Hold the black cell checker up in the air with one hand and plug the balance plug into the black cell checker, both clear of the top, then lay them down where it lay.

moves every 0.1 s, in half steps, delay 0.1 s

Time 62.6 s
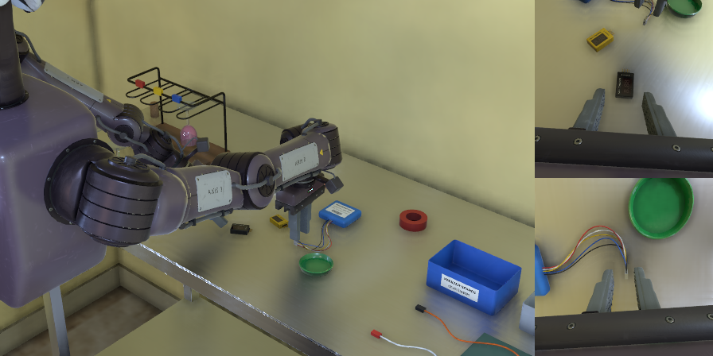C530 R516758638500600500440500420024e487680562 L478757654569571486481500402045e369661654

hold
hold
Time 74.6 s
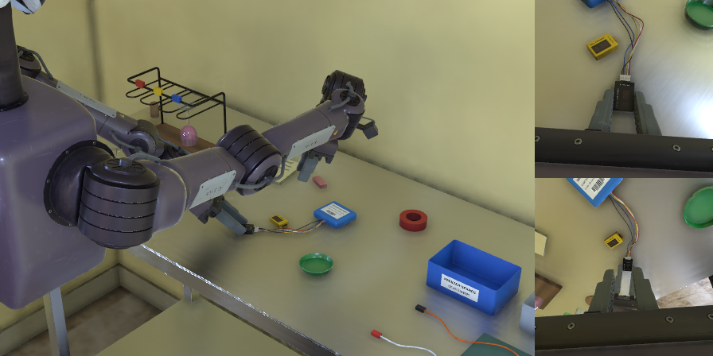C530 R517727648465593514503517401021e489672565 L486763652571571495493500400024e374671652

L498504498500500500521
hold
hold
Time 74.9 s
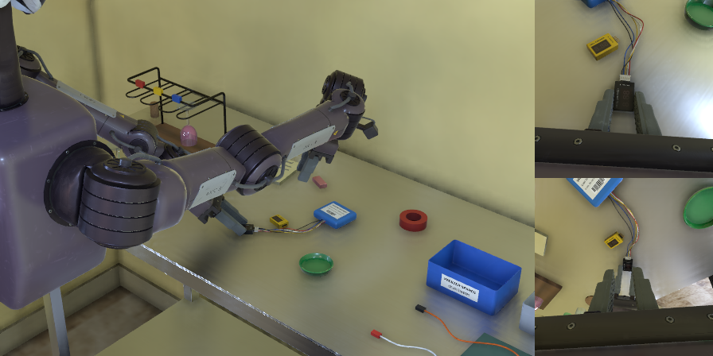C530 R517727648465593514503517401021e489672565 L486763652571570495493500400024e374671652

hold
hold
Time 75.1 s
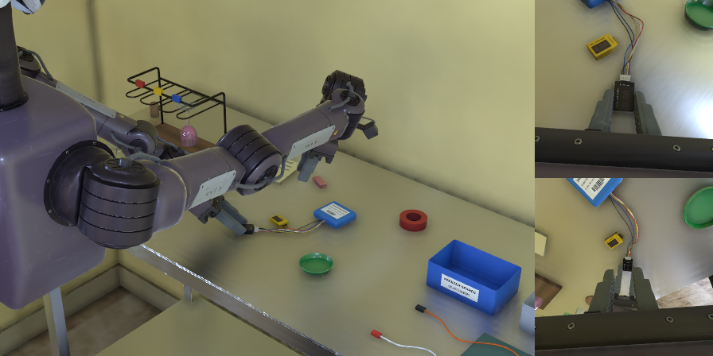C530 R517727648465593514503517401021e489672565 L486763652571570495493500400026e374671652

hold
L499502506
